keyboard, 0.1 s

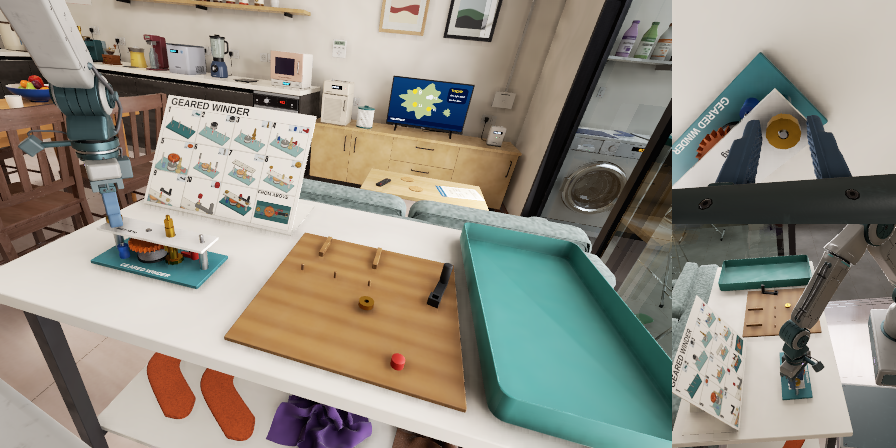R -407 322 576, 1 100 0, -61 0 80, 37. Camera 406, 4 46 89, 100 -10 0

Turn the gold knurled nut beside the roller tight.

> w1 q12
